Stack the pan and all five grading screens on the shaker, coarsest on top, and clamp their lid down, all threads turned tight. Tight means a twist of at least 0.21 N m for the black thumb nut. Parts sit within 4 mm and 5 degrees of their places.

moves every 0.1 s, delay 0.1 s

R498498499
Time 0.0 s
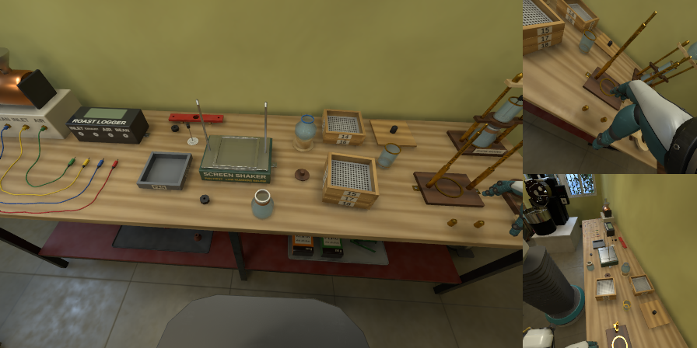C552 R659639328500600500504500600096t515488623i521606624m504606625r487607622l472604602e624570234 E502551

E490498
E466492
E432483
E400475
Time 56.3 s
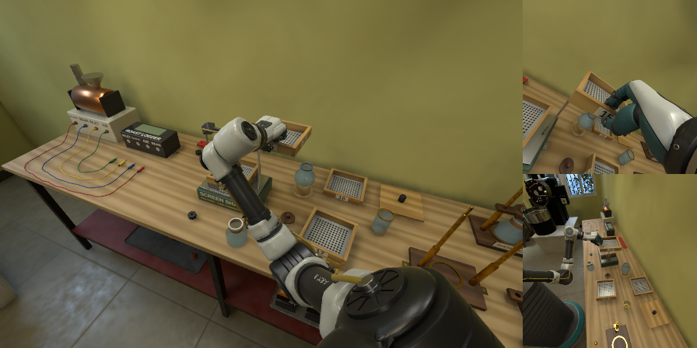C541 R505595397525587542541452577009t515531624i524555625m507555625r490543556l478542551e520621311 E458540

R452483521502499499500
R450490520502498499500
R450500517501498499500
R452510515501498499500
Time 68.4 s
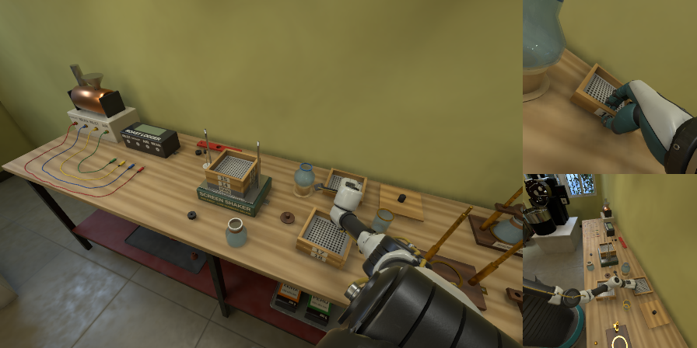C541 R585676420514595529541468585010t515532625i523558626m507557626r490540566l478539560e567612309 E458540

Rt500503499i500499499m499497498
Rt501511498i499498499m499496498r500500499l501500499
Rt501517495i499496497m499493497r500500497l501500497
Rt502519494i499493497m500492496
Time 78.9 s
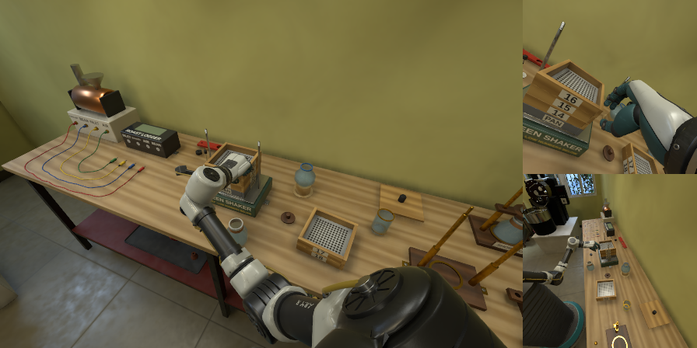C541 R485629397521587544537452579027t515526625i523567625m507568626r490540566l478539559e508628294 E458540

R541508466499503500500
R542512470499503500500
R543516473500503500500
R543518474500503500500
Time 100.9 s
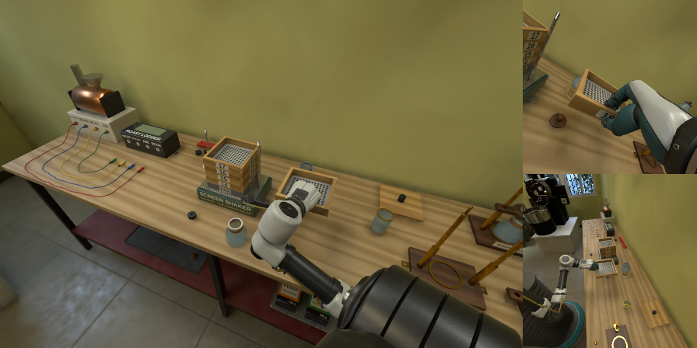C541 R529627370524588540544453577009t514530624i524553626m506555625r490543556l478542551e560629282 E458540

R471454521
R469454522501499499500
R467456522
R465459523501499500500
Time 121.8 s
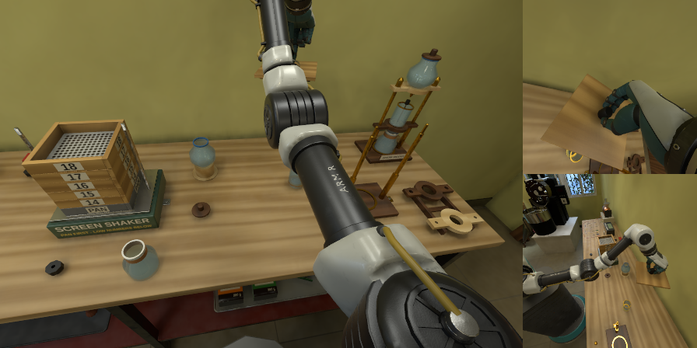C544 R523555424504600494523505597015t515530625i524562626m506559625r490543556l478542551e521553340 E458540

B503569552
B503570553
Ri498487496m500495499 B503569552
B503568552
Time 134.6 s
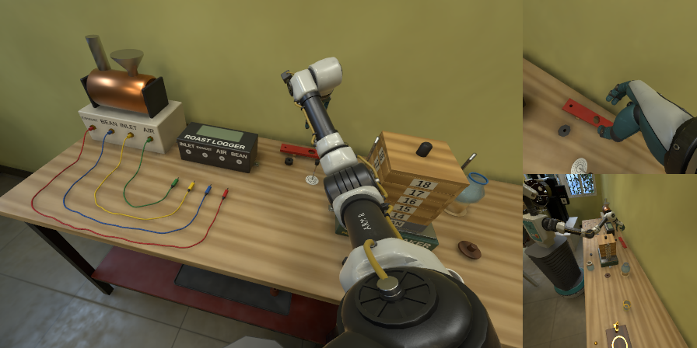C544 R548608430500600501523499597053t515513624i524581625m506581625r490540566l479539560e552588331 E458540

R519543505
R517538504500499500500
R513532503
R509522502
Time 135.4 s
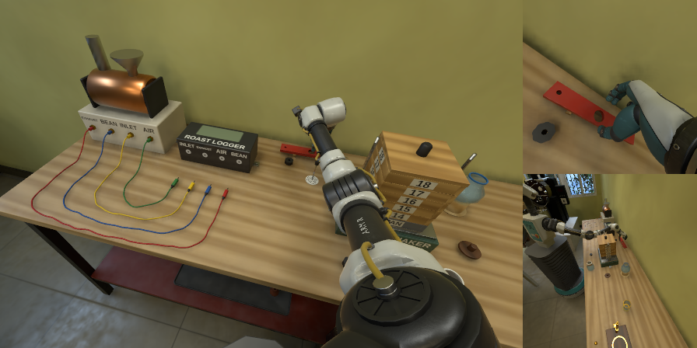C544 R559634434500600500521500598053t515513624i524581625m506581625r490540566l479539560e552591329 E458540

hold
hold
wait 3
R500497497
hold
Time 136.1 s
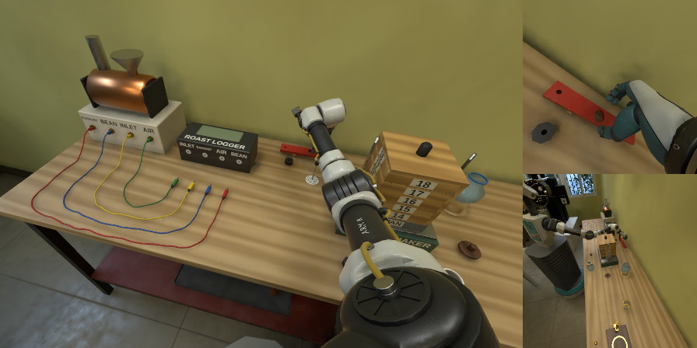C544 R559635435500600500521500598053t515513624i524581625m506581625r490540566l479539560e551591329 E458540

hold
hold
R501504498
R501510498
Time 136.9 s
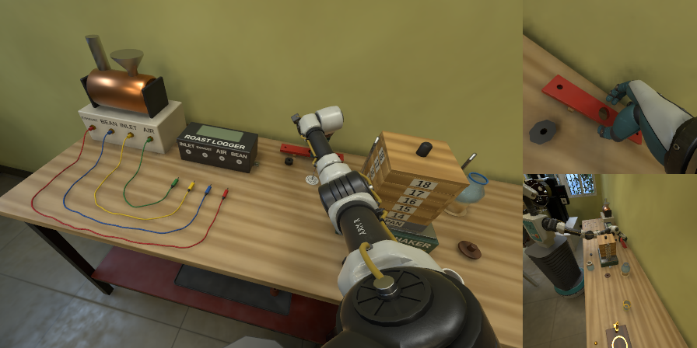C544 R560642434500600500522500597053t515513624i524581625m506581625r490540566l479539560e550592329 E458540

R500504497
R500500497
hold
hold
Rt500506500i500495500m500495500
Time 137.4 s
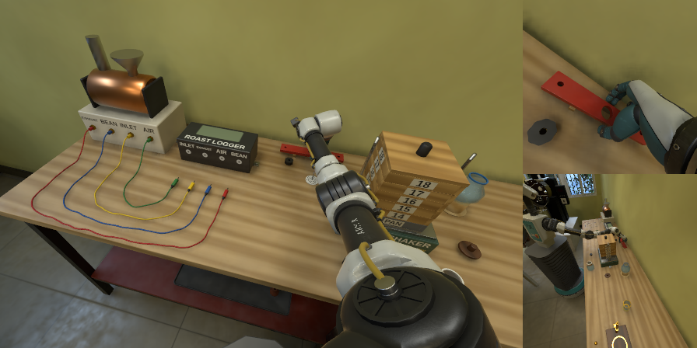C544 R560644434500600500522500597053t515513624i524581625m506581625r490540566l479539560e548592329 E458540

hold
Ri500495500m500495500
Rt500504500i500496500m500495500
Rt500504500i500496500m500495500
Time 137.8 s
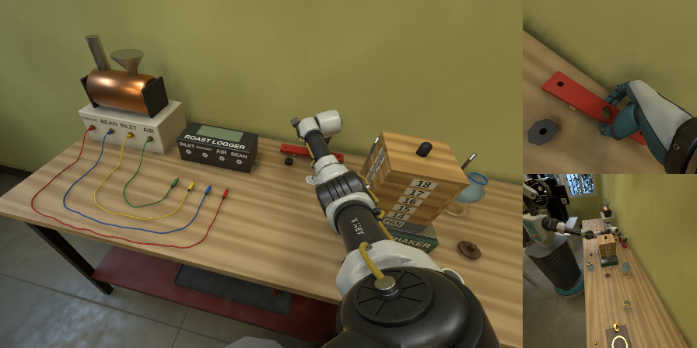C544 R560644434500600500522500597043t515518624i524576625m506576625r490540566l479539560e548592329 E458540

Ri500496500m500495500
Rt500499500i500501500m500499500
Rt501506499i500498500m500497499r500500499l500500499
Rt501512498i499495499m500495498r500500497l501500498
Rt501517497i499492499m500492498l501500497
R500493497t501515497r500500497
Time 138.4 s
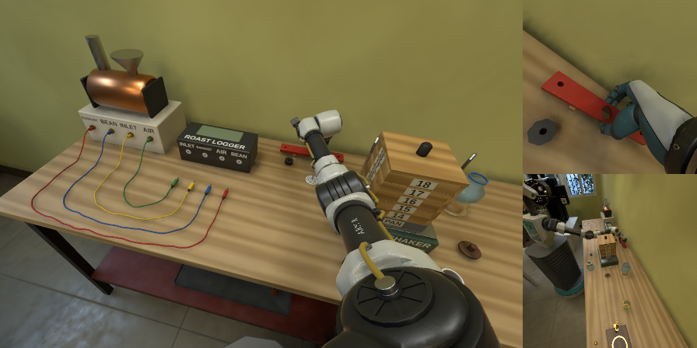C544 R560644434500600500522500597038t515520624i524573625m507573625r490540564l479539558e548592329 E458540

R500485497t501516497i499492499m499491498r500500497l501501497
R500475498500499500500r500500497
R499466498500498500500r500500497l500500498
R495458497500497500500r500500497l500500498
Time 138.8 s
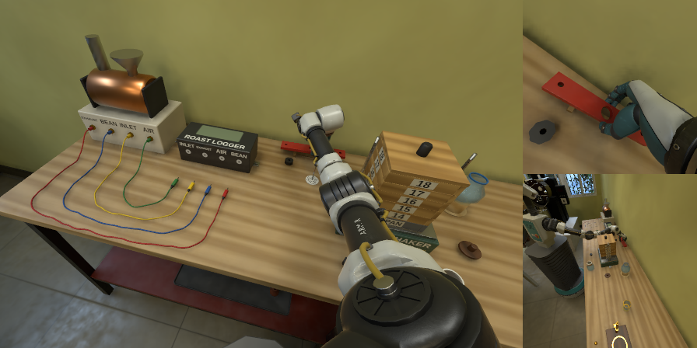C544 R560639434500600500521500598037t515521624i523573625m506573626r490540561l479540555e550592329 E458540

R490451496500494500500
R484448496500491500500r500501497l500501498
R482445496500490500500
R480445496500489500500
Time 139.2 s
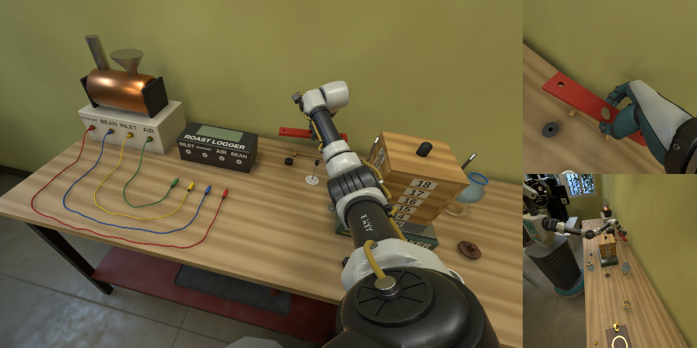C544 R555619434500600500512500599037t515520624i523573626m506573626r490541558l479540553e553589330 E458540

R480444496500488500500r499501499l500501499
R481445495500487501500
R482446495500487501500
R483446495500488500500r500501499l500501499
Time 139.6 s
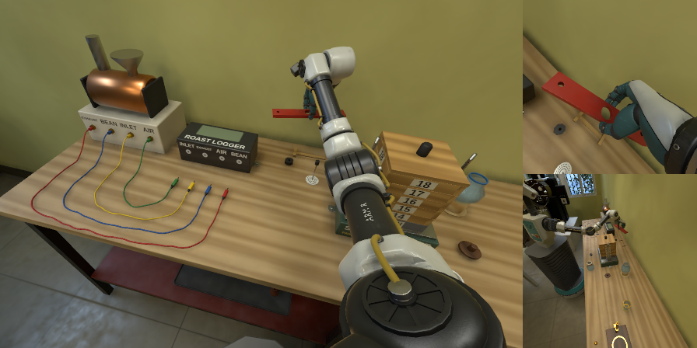C544 R547597433500600500494500600037t515520624i523573626m506573626r490542557l478541551e550581334 E458540

R482445495500488500500
R482445495500489500500
R482445494500490500500
R483449494500492500500
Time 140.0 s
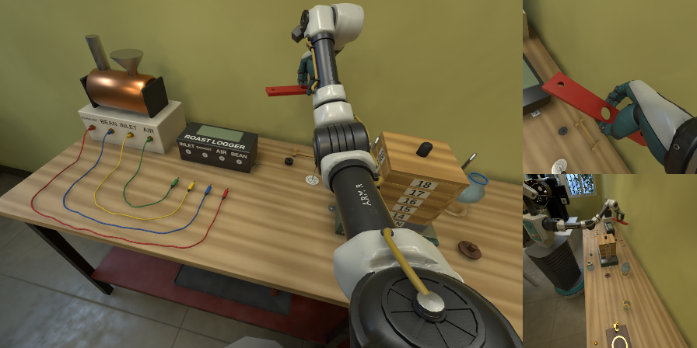C544 R540576432500600499478501597037t515520624i523573626m506573626r490542556l478542551e541568339 E458540

R485455494
R489463495501498500500
R492472496
R495483497t500516496i500493498r500501500
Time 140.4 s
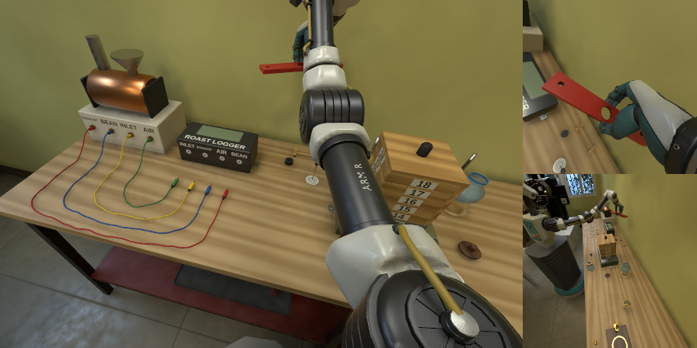C544 R534560431500600500472500596037t515520624i523573626m506573626r490542556l478542551e532552340 E458540

R497492497
hold
hold
hold
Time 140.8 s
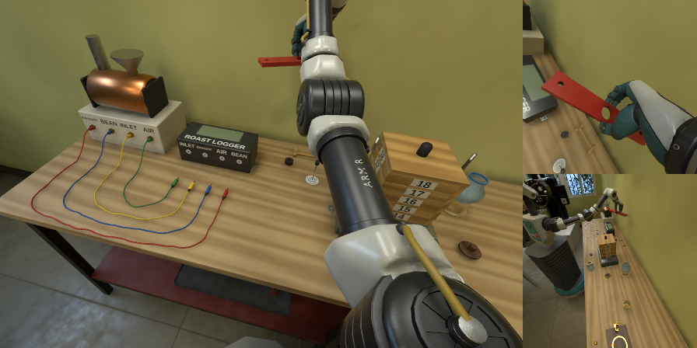C544 R533557431500600500471500596037t514521624i524573625m506573626r490543556l478542551e530548340 E458540

hold
hold
R500498496
hold
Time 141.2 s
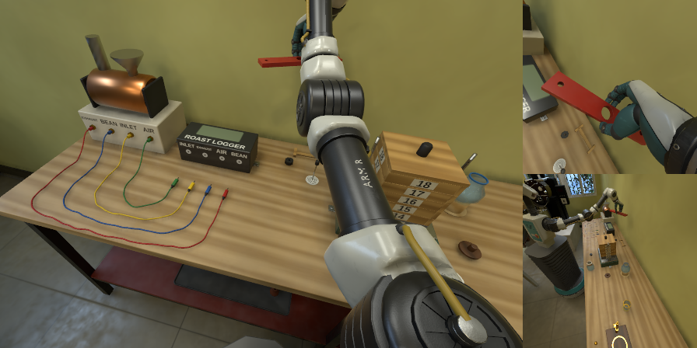C544 R533557431500600500471500596037t514521624i524573625m506573626r490543556l478542551e531548340 E458540

hold
hold
B500500499
B499504492
B498511480
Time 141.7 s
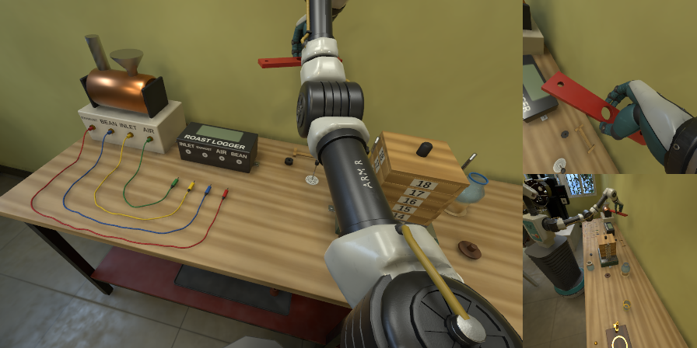C544 R533557431500600500471500596037t514521624i524573625m506573626r490543556l478542551e530548340 E458540

B497520465
B496527451
B495533440
B495537433
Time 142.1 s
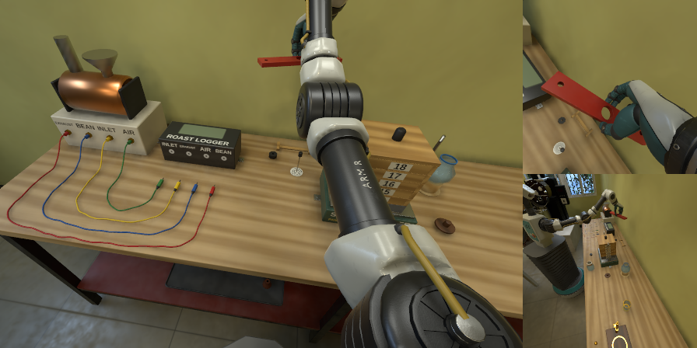C544 R533557430500600500472500596037t514521624i524573625m506573626r490543556l478542551e529549341 E458540

B495540428
B495542425
B495540426
B495538430
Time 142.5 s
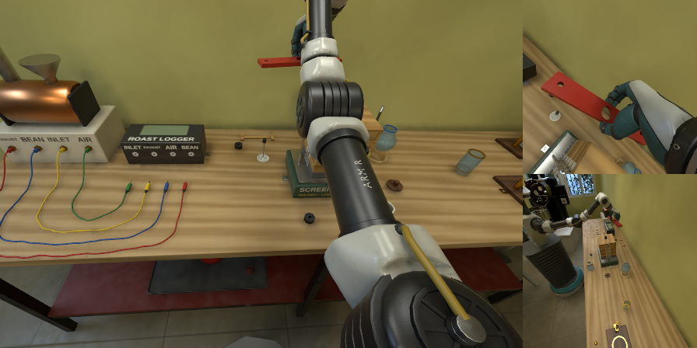C544 R533557431500600500471500596037t514521624i524573625m506573626r490543556l478542551e528549343 E458540

B496534438
B496528449
B497520462
B498513476
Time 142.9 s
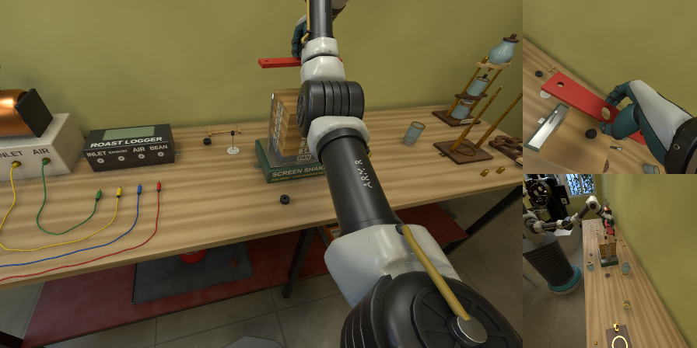C544 R533557431500600500471500596037t514521624i524573625m506573626r490543556l478542551e530548343 E458540

hold
hold
hold
hold
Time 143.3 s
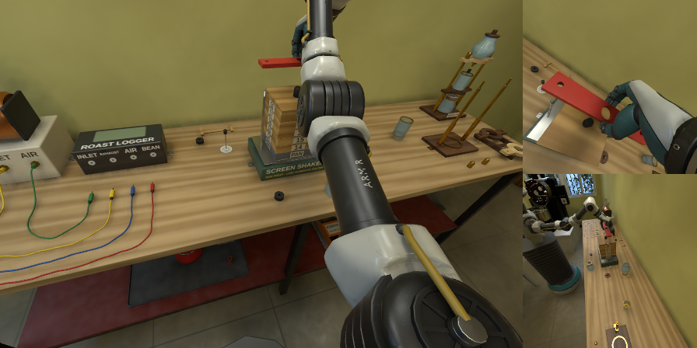C544 R533557431500600500471500596037t514521624i524573625m506573626r490543556l478542551e531548340 E458540

hold
hold
hold
hold
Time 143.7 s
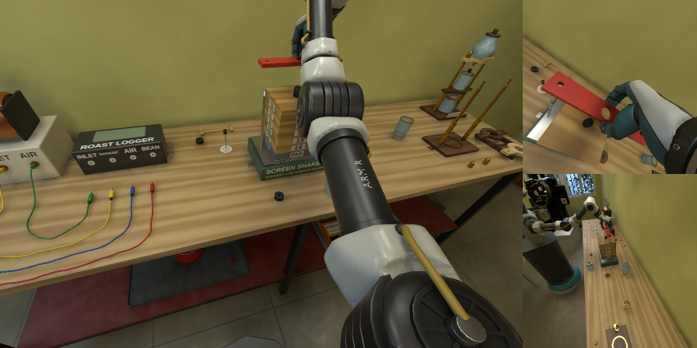C544 R533557430500600500472500596037t514521624i524573625m506573626r490543556l478542551e531549340 E458540

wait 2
R500498497
R499505497
R499512497
R499515498
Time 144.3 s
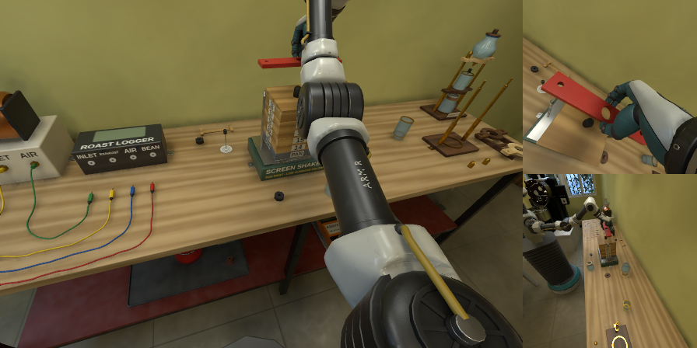C544 R533558431500600500472500596037t514521624i524573625m506573626r490543556l478542551e531550340 E458540

R500512498500500501500
R500506497
R500501496
R500499497
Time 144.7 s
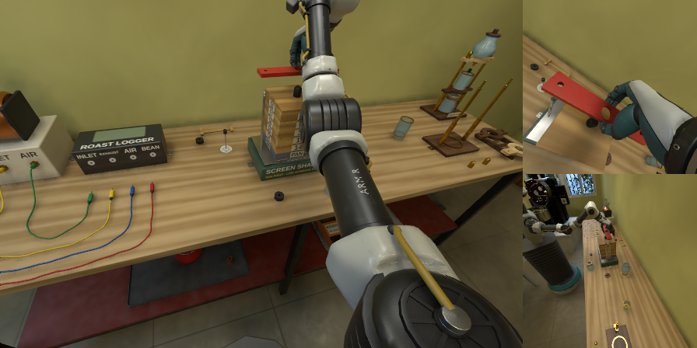C544 R533564431499600500471500596037t514521624i524573625m506573626r490543556l478542551e533556340 E458540

hold
hold
R500497497
hold
hold
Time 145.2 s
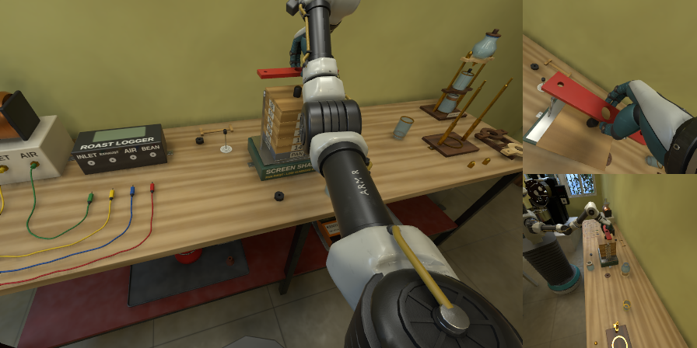C544 R533565431499600500471500596037t514521624i524573625m506573626r490543556l478542551e533557340 E458540

R500501495t501516497i499493499m500491497
R500505493499500499500
R501509491
R501511491
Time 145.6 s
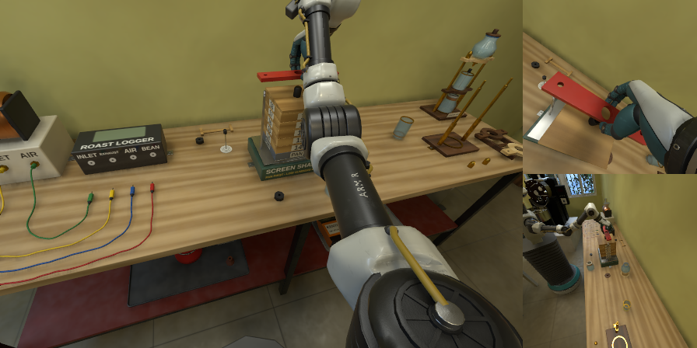C544 R533567430500600499471501596037t514520624i523573625m506573625r490543556l478542551e534559340 E458540

R501512492
R501510495
R501507496
R499505497
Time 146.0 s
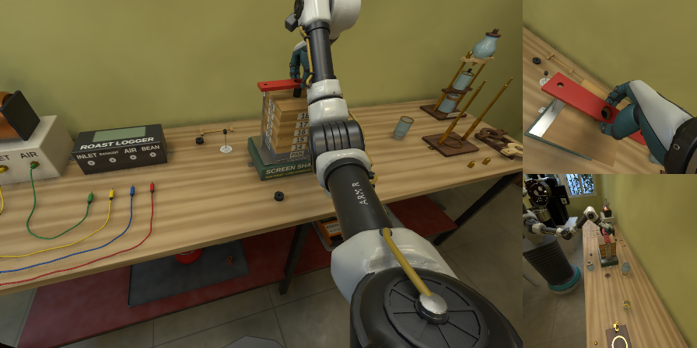C544 R533572428500600499471501596037t514520624i523573625m506572625r490543556l478542551e538567339 E458540

R499503499
R499501500
R499500498
R499499496
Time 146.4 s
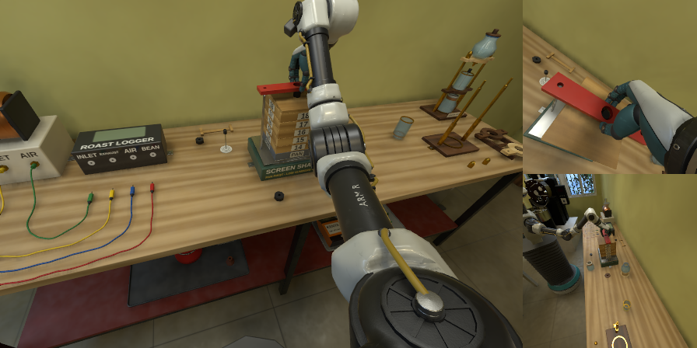C544 R533575428500600499471501596037t514520624i523573625m506572625r490543556l478542551e539569339 E458540

R500498495
R501498495
R502498496
R502498497
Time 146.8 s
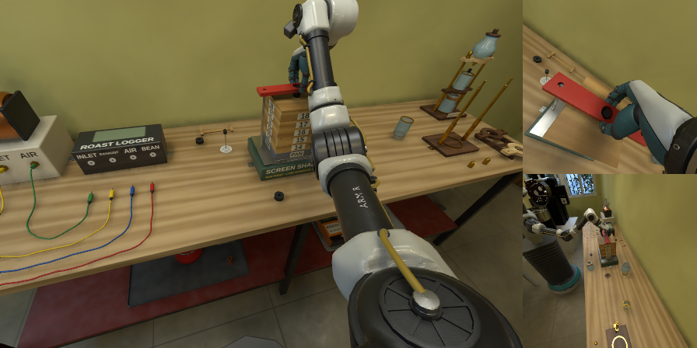C544 R533575427500600499471501596037t515520624i523573625m506572625r490543556l478542551e540570338 E458540

R501498499
R501498500
R499498499
hold
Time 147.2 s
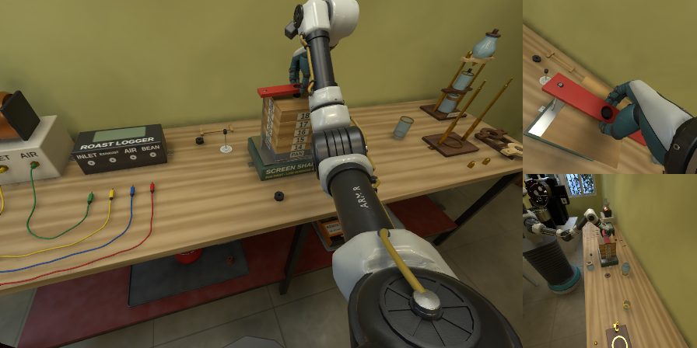C544 R534576428500600499471501596037t515520624i523573625m506572625r490543556l478542551e540570338 E458540

hold
hold
R500497497
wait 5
R500497498
hold
hold
R499496499501501500500
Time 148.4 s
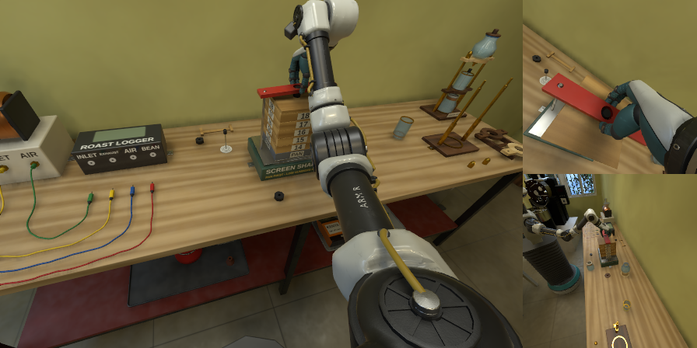C544 R533576428500600499471501596037t515520624i523573625m506572625r490543556l478542551e540570338 E458540

R499496500
R498496499
R498497497500500501500
hold
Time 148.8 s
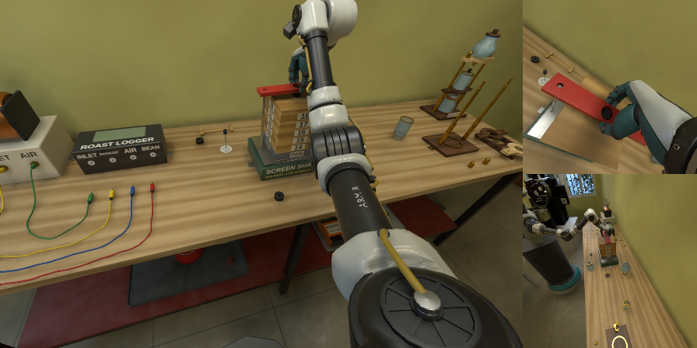C544 R533575428500600500472500596037t514520624i523572625m506572625r490543556l478542551e540570339 E458540

R500497496
R500497496
R501497496
hold
